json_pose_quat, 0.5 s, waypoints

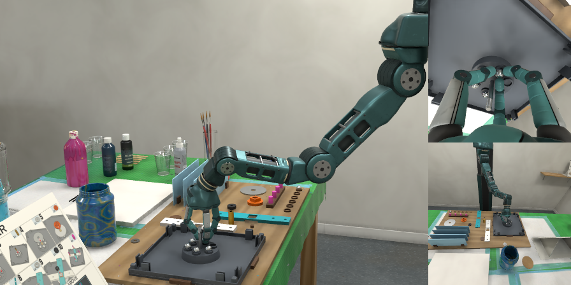R 587 261 68, 0 0 -100, -100 -3 0, 17, tips 0 -18 152, 14 8 152, -15 8 152. Base. Camera 5 1700 753, 34 -90 -25, -94 -35 -3
{"arm": {"position": [0.587, 0.261, 0.068], "rotation": [0.000, -0.718, 0.696, 0.001], "gripper": 0.017, "thumb": [0.000, -0.018, 0.152], "index": [0.014, 0.008, 0.152], "middle": [-0.015, 0.008, 0.152]}, "base": [0.000, 0.000, 0.000]}

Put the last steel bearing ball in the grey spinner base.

{"arm": {"position": [0.582, 0.239, 0.156], "rotation": [-0.001, -0.714, 0.700, -0.001], "gripper": 0.027, "thumb": [0.000, -0.022, 0.152], "index": [0.019, 0.011, 0.152], "middle": [-0.018, 0.010, 0.152]}}
